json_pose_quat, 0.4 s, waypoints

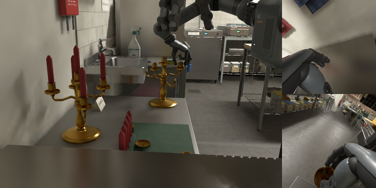R 407 -371 1028, -2 -17 -98, -100 0 2, 34, tips 17 21 123, 26 72 125, 6 72 125, -13 41 66. L 461 490 1261, 0 0 -100, -82 -58 0, 96, tips 17 13 122, 29 -106 123, 6 -107 125, -18 -107 121. Base. Camera 510 1034 1280, 8 -95 -30, -100 -8 1
{"right": {"position": [0.407, -0.371, 1.028], "rotation": [0.068, 0.706, -0.703, 0.056], "gripper": 0.034, "thumb": [0.017, 0.021, 0.123], "index": [0.026, 0.072, 0.125], "middle": [0.006, 0.072, 0.125], "ring": [-0.013, 0.041, 0.066]}, "left": {"position": [0.461, 0.490, 1.261], "rotation": [0.001, 0.889, -0.459, -0.001], "gripper": 0.096, "thumb": [0.017, 0.013, 0.122], "index": [0.029, -0.106, 0.123], "middle": [0.006, -0.107, 0.125], "ring": [-0.018, -0.107, 0.121]}, "base": [0.000, 0.000, 0.000]}

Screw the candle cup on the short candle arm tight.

{"right": {"rotation": [0.048, 0.891, -0.444, 0.078], "index": [0.025, 0.073, 0.125]}, "left": {"position": [0.461, 0.489, 1.261]}}
